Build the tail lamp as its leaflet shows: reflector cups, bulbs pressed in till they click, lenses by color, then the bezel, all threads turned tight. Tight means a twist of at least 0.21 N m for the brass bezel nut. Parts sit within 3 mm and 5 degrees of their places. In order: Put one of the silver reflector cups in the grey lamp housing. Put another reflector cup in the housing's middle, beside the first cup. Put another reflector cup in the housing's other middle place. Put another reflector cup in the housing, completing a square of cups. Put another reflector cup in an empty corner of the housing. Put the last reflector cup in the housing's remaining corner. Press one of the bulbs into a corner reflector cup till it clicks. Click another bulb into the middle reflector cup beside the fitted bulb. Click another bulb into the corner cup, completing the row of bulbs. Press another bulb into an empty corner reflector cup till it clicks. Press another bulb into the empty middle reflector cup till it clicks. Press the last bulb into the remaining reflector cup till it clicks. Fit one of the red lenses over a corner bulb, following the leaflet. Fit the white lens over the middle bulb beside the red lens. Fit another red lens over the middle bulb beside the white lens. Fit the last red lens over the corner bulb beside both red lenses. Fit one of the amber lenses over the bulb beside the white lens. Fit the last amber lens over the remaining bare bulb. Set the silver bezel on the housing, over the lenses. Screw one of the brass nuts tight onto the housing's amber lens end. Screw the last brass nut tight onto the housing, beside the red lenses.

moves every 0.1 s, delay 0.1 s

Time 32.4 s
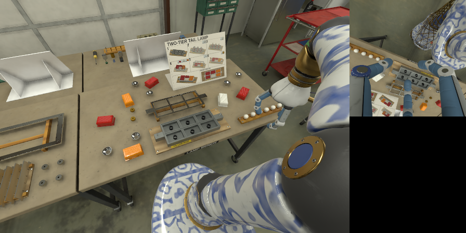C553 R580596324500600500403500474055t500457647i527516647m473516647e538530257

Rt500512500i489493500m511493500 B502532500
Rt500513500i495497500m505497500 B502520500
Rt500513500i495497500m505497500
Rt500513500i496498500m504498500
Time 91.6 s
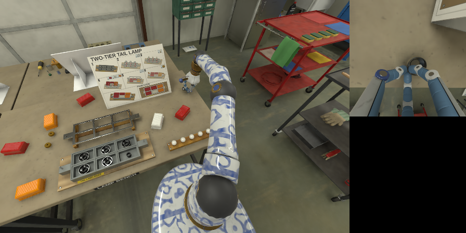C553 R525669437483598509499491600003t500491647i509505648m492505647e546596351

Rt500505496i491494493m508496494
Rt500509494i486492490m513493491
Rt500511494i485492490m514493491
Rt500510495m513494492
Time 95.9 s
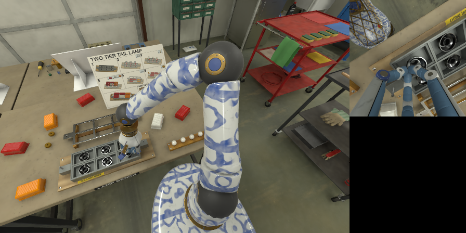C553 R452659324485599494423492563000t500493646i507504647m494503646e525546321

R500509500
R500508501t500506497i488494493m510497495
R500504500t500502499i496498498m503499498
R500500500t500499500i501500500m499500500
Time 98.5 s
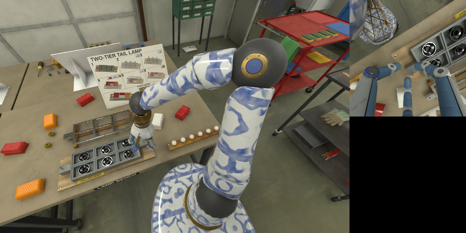C553 R470648329489599496423494563035t500474646i522513647m478513646e541540311

R555504512502500493500e523496480
R545508510502500495500e517498486
R536511508501500496500e511500492
R524514505501500497500e504501500
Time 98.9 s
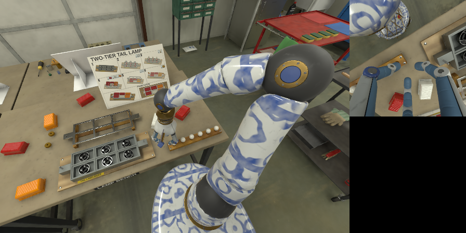C553 R493649334497600499422498563036t500474646i523513647m478513646e552539302

R514515503e499502505
R506510501
R502504500500500499500
hold
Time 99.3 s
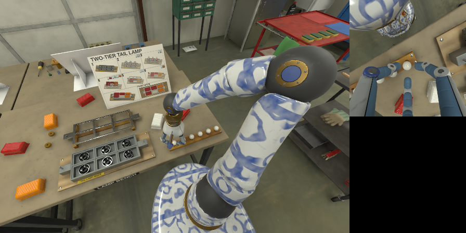C553 R500655335499600500422500563036t500474646i523513647m478513646e554539303

hold
R500508502
R501516503
R500518502
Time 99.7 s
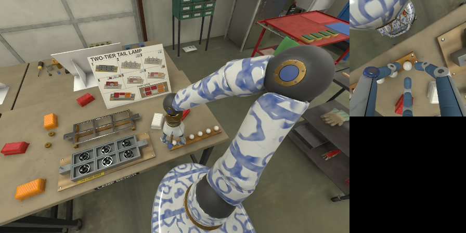C553 R500656335500600500422500563036t500474646i523513647m478513646e553540304

R500513500
R500507500
hold
hold
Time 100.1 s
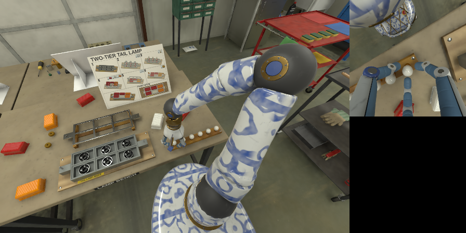C553 R500662336500600500422500563036t500474646i523513647m478513646e551542309

Rt500502500i497499500m502499500
Rt500508500i492496500m507496500
Rt500512500i490494500m510494500
Rt500503499i496497498m504498499
Rt500508497i489493495m511494495
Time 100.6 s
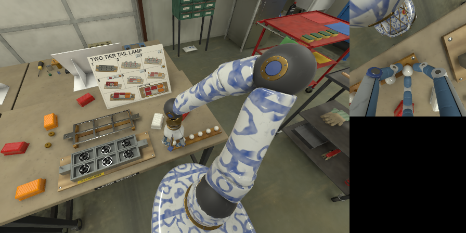C553 R500662336500600500422500563023t500481647i517510647m483510647e551542309

Rt500513493i482490489m518490489
Rt500517492i479489488m520488488
hold
Rm519489488
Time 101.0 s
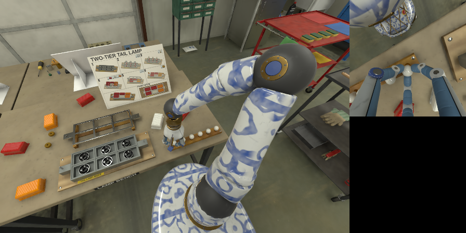C553 R500662336500600500422500563018t500483646i515508646m485508646e551542309

hold
hold
R500488500
R499475500
R492462497e506490474
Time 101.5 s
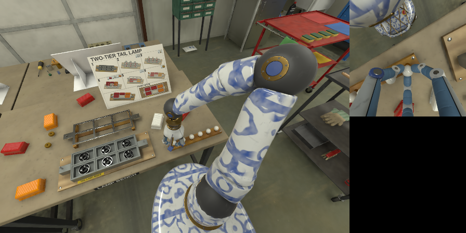C553 R500660336500600500422500563017t500483646i514508646m485508646e551541307

R482456494e502491476
R463466488e485492489
R446479482e467493504
R436492479e458497514
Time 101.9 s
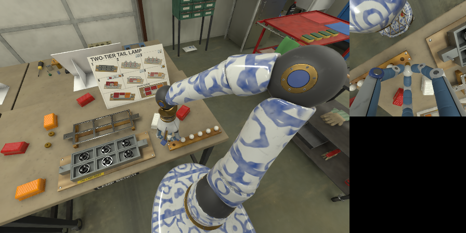C553 R492645334500600500422499563017t500483646i514508646m485508646e550537299

R433497478e455502520
R434499478e456508525
R434499479e455512526
R433500478e453515525
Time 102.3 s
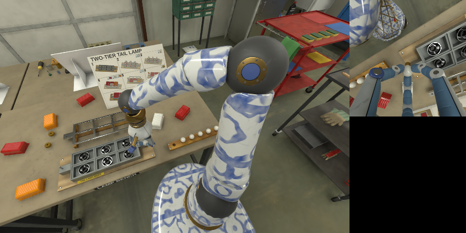C553 R466642325501600500422501563017t500483646i514508646m485508646e532537306

R434500478e451518521
R433499478e448521517
R434500479e447523512
R437501479e448524506
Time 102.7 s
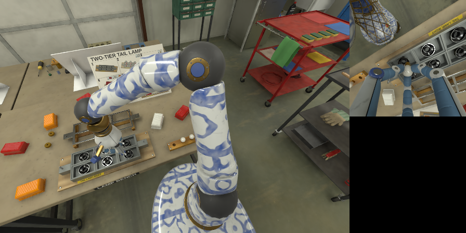C553 R438642316501600500422501563017t500483646i514508646m485508646e511545316

R440503480e449525501
R446506482e453525497
R453510484i481488488m520490488e459525495
R465516489
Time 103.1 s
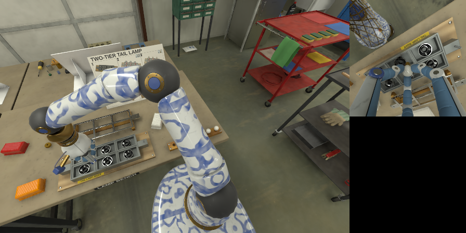C553 R413644309501600500422501563017t500483646i514508646m485508646e490555317

R475521492
R485520495
R491516497
R495509499
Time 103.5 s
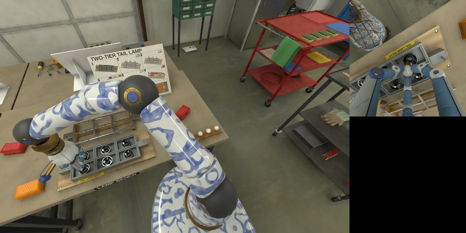C553 R402651305501600500422501563017t500483646i514508646m485508646e478564316

hold
hold
hold
hold
hold
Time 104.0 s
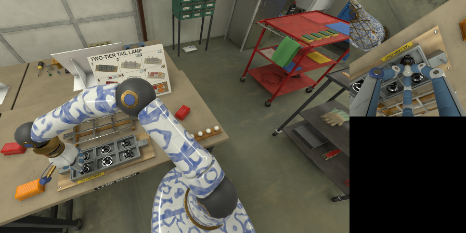C553 R401653305500600500422500563017t500483646i514508646m485508646e477565315

R500501500
R500502500
R500503500
R500504500
R500504500
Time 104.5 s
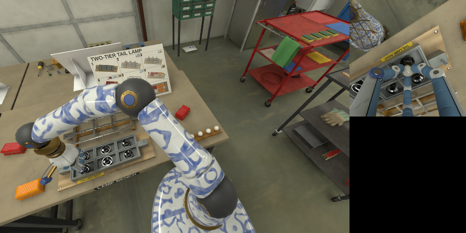C553 R401654305500600500422500563017t500483646i514508646m485508646e477565316

R500504500
R501505500
R501505500
R500505500
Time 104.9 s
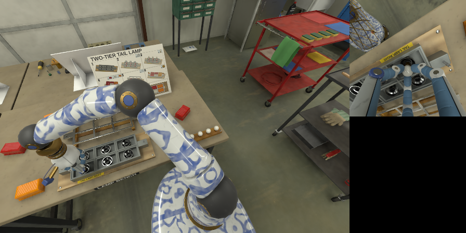C553 R401657305500600500422500563017t500483646i514508646m485508646e476566316

R500505500
R500505500
R500505500
R500504500
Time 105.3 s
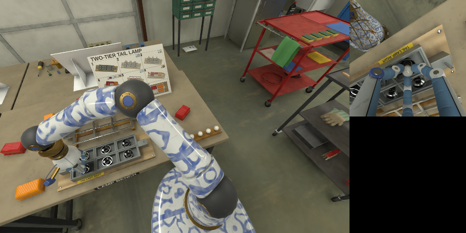C553 R401659305500600500422500563017t500483646i514508646m485508646e476567316

R500505500
R500506500
R500507500
hold
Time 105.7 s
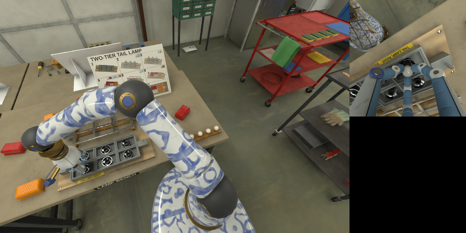C553 R400659305500600500422500563017t500483645i515508646m485508645e475567316

hold
hold
R500503500t500508497i490494495m510494495
R500499500t500499500i499500500m501500500
R500498500i501500500m499500500
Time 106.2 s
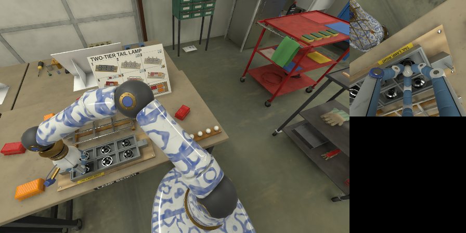C553 R400659305500600500422500563018t500483646i515508646m485508646e475567316

R501495501t500499500i501501500m499501500
R504482501t500499499i501501499m499501499
R511471503t500497500i502501500m498501500e516484502
R530473509t500494500i506503500m495503500e531476507
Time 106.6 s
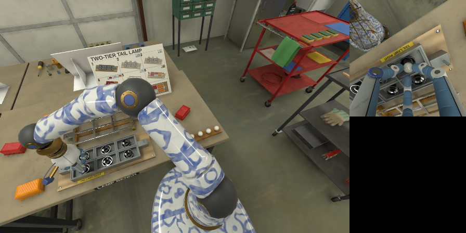C553 R402654305500600500422500562022t500481645i516509646m483509645e477565315

R549483516m495503501e544470509
R561492520t500496501e552469507
R564497521e553472503
R564500521e553475498
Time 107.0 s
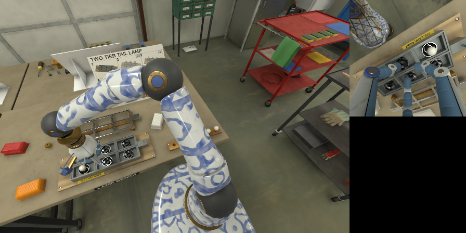C553 R422648311499600501422499563034t500475646i522512646m479512646e494554318

R565500521m499501500e552477493
R565500520i500501500e551479489
R564500520e548481485
R564501521e546484482
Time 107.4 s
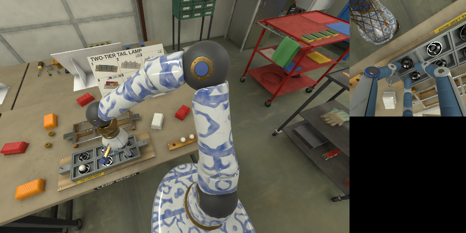C553 R448647320499600500422499563035t500474647i522513646m478513646e516543315

R566501521e545486478
R565500521e542489476
R565500521e540492476
R562501520e537496478
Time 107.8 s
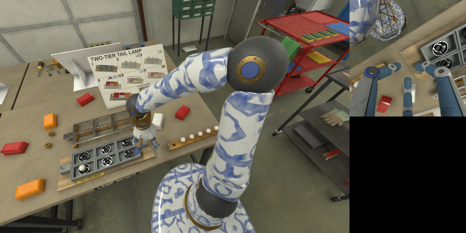C553 R475648328499600500422499563035t500474647i522513646m478513646e535537306

R560501519e536499481
R554501517e532502485
R548503515e528503489
R538508512e520504495
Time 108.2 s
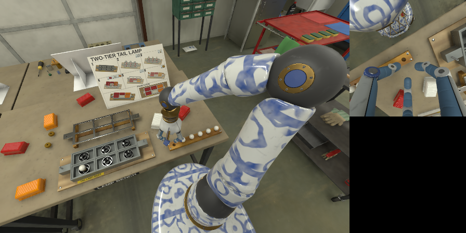C553 R499648336499600500422499563035t500474647i522513646m478513646e551536298

R530511510e514505500
R520514507e507504504
R512514504e502503507
R505509502e499501505
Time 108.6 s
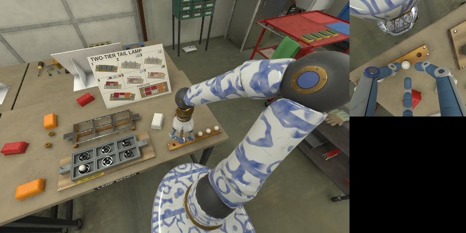C553 R511653339499600499422500563035t500474647i522513646m478513646e558539297

Re498500502
hold
hold
R500509501
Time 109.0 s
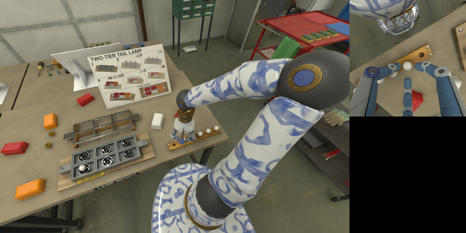C553 R511655339500600500422500563035t500474647i522513646m478513646e558539299

R501517502
R501517502
R500512501
R500507500
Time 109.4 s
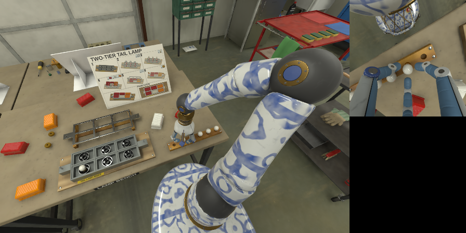C553 R512661340500600499422500563035t500474647i522513646m478513646e557541303

hold
R500500500
Rt500503500i499499500m502499500
Rt500509500i494496500m507496500
Rt500511500i491494500m510494500
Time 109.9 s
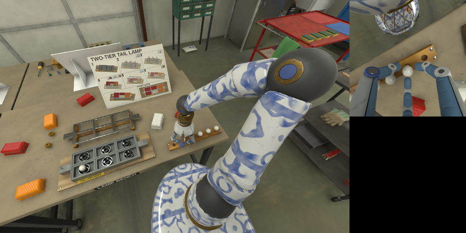C553 R512662340500600500422500563035t500475647i522513646m478513646e556541305

Rt500505500i491495500
Rt500504500i496498500m504497500
Rt500505497i496498497m505497497
Rt500512494i488493493m513493492
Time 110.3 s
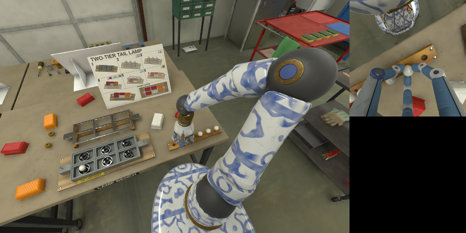C553 R512662340500600500422500563020t500483647i516509647m484509648e556541305

Rt500517491i480489488m521489487
Rt500517491i479488487m521488486
hold
hold
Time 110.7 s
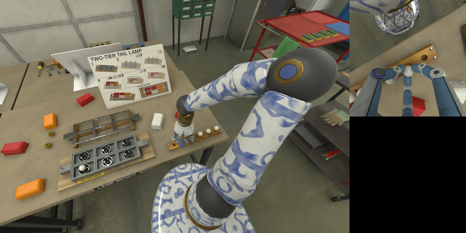C553 R512662340500600500422500563017t500485646i515509646m485508646e556541305

R500488501m521489487
R499474500e503492479
R491461497e501489472
R480457493e497489474
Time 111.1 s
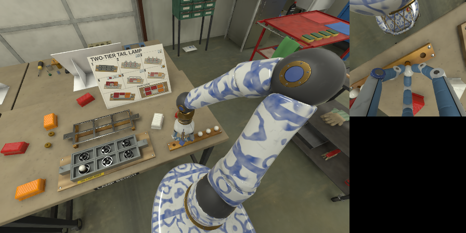C553 R511657340500600500422500563017t500485646i515509646m485508646e557539300

R461466488e483490488
R444480483e469492502
R434492480e459494512
R433498479e458498517
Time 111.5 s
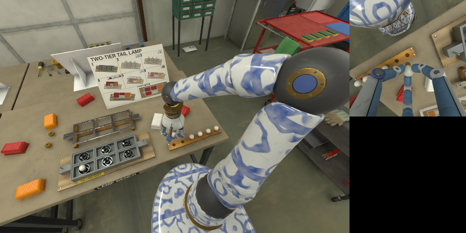C553 R497643336500600500422500563017t500485646i515509646m485508646e549535294

R433499479e460503523
R432499479e461508528
R432500479e460512530
R432500479e457516529
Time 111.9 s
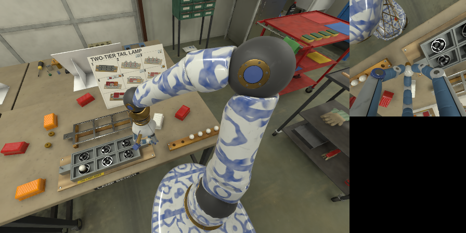C553 R469642328501600500422501563017t500485646i515509646m485508646e532536303

R434501480e455518526
R438502481e454519521
R444506482e456520516
R451510484e459521511
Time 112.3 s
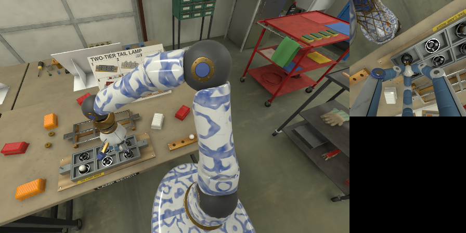C553 R442643320501600500422501563017t500485646i515509646m485508646e514543314

R464516488
R475521492
R484521495
R490516497
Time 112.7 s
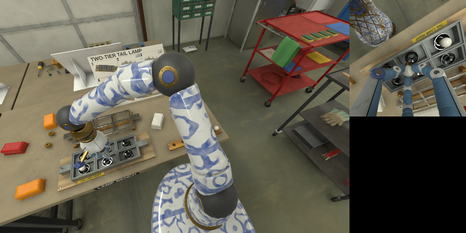C553 R426649315501600500422501563017t500485646i515509646m485508646e499551318

R496509498
R499503499t500515492m522490487
hold
hold
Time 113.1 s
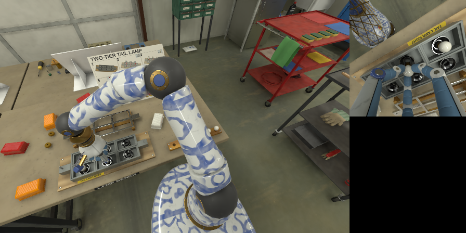C553 R423654314500600500422500563017t500485646i515509646m485508646e495554319

hold
R501501499
R501503498
R501504499
R501504500
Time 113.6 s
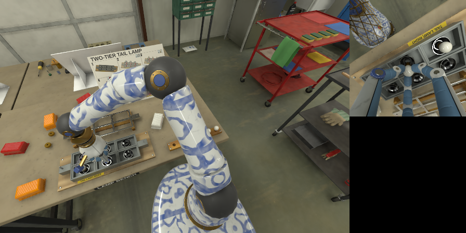C553 R424654314500600500422500563017t500485646i515509646m485509646e495553319

R500504500
R500505500
R500505500
R500505500
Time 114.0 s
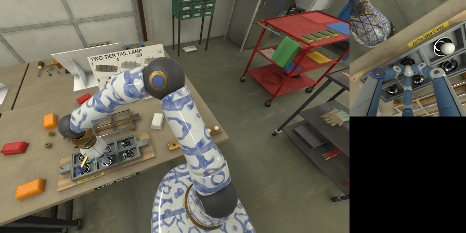C553 R424656314500600500422500563017t500485646i515509646m485509646e495554319

R500506500
R500506500
R500505500
R501505501
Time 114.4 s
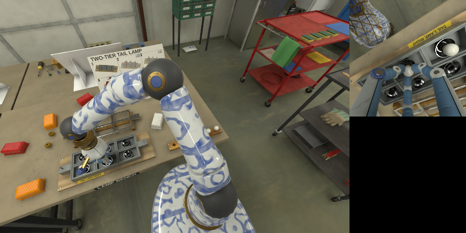C553 R424658313500600500422500563017t500485646i515509646m485509646e494555320

R500506501
R500507501
hold
R500507501
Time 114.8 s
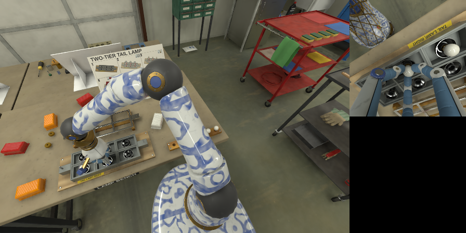C553 R423659314500600500422500563017t500485646i515508646m485509646e493555320

Rt500516492i480489488m520488488
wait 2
R500503501t500508497i489494495m511494495
R500500501t500501500i499500500m501500500
R500498501t500499500i501501500m499501500
R501495501t500499499i501501500
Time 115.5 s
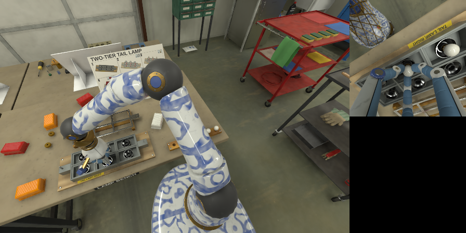C553 R424659314500600500422500562018t500484646i516509646m485508646e494555320

R504483502t500499499i501501499m499501499e510493499
R511472503t500498499i502501500m498502500e519486496
R531473509t500493500i505503500m494503500e533478493
R550483515t500493501i504503501m495503501e545475491
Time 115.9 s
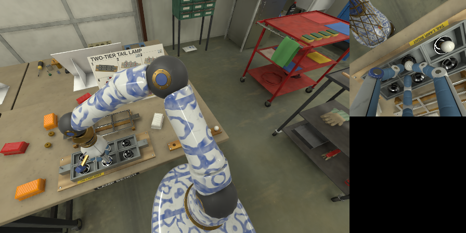C553 R426652314500600500422500563022t500482646i518510646m483510646e498552319

R562492520t500494501i503502501e550476489
R564498520e549479485
R565500520i501501500m499501500e547482481
R566501520e544484478
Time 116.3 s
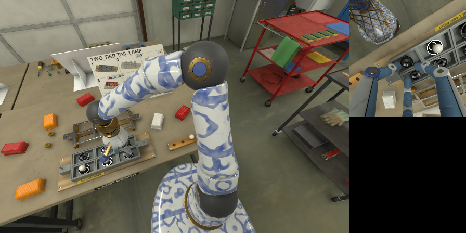C553 R449648321499600500422499563034t500475647i522512647m479512647e518542313

R565501520e540487475
R565500521e537489474
R565500520e535492474
R566500520e534495476
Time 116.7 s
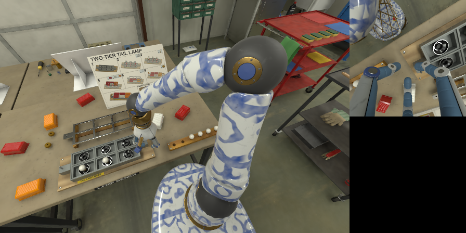C553 R476648329499600500422499563035t500474647i522513646m478513646e535536303

R564501520e533499480
R561500519e532502484
R556501517e529504487
R548503515e524505492
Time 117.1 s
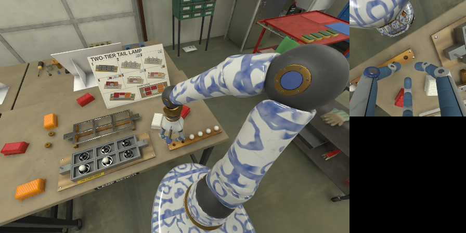C553 R502648337499600500422499563035t500474647i522513646m478513646e550535294

R540508513e518505497
R531511510e513505502
R520514506e508505506
R512514504e504504509
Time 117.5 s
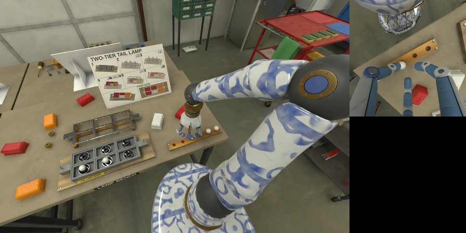C553 R519651342499600499422500563035t500474647i522513646m478513646e559538293

R505509502e501502506
Re499501502
R500501500
hold
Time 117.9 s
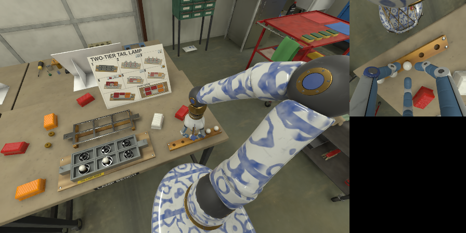C553 R523655343500600500422500563035t500474647i522513646m478513646e561539295

hold
R501508502
R501516503
R500518502
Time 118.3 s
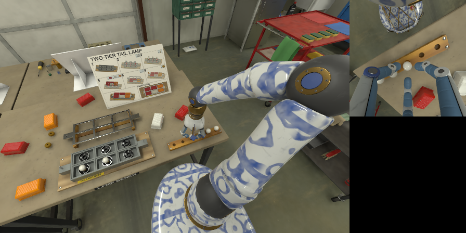C553 R523656344500600500422500563035t500474647i522513646m478513646e561539297

R500513500
R500506500
R500502500
hold
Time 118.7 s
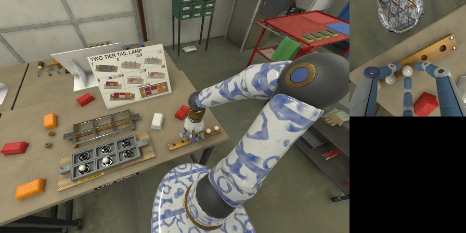C553 R523662344500600499422500563035t500474647i522513646m478513646e561541301

Rt500503500i498499500m502499500
Rt500509500i493496500m507496500
Rt500507500i494497500m505497500
Rt500505498i493496497m507496497
